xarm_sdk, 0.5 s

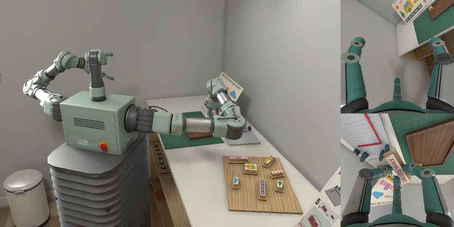R 515 -428 136, 52 3 -85, 23 96 17, 24, tips 0 -20 146, 19 11 146, -16 8 146. L 438 190 365, 77 -52 -37, -64 -64 -43, 142, tips 0 82 147, 71 -41 147, -71 -41 147. Base. Camera -1076 -717 846, 86 31 -40, 33 -94 -1
right.set_servo_cartesian([515.5, -427.8, 135.7, 168.6, 29.7, 160.7])
right.set_gripper_position(146)
right.move_thumb(0.0, -20.1, 146.1)
right.move_index(19.2, 10.7, 146.5)
right.move_middle(-16.5, 8.4, 145.5)
left.set_servo_cartesian([438.2, 189.7, 364.7, -131.2, -55.5, -88.0])
left.set_gripper_position(850)
left.move_thumb(0.0, 82.0, 146.6)
left.move_index(71.1, -41.0, 146.5)
left.move_middle(-71.1, -41.1, 146.5)
base.move(0.0, 0.0, 0.0)

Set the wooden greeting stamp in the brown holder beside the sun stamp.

right.set_servo_cartesian([580.9, -341.5, 93.0, 178.2, 3.9, 156.8])
right.set_gripper_position(56)
right.move_thumb(0.0, -19.0, 145.7)
right.move_index(15.2, 8.2, 144.7)
right.move_middle(-14.6, 8.6, 144.9)
left.set_servo_cartesian([438.3, 190.6, 364.5, -131.1, -55.6, -88.1])
base.move(0.1, 0.1, 0.0)
